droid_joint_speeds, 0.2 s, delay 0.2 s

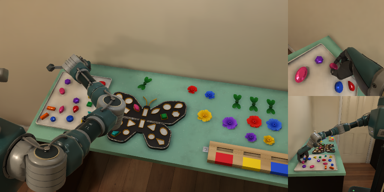R joints 66 2 -83 63 40 -52 43, 639 176 799, 4 2 -100, 88 47 4, 10, tips 15 28 124, 15 61 125, 7 44 69, -10 40 61, -21 40 55. Torso joints 667. Base. Camera -218 -618 1967, 57 31 -76, 44 -90 -4

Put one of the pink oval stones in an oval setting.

[0.08, 0.07, 0.05, 0.14, 0.12, -0.10, -0.10, 1.00, 0.000, 0.000, 0.000, 0.000, 0.000, 0.000, 0.000, 0.000, -0.005, 0.000, 0.005, -0.009, -0.004, 0.001, -0.006, 0.000, 0.000, 0.000, 0.00]
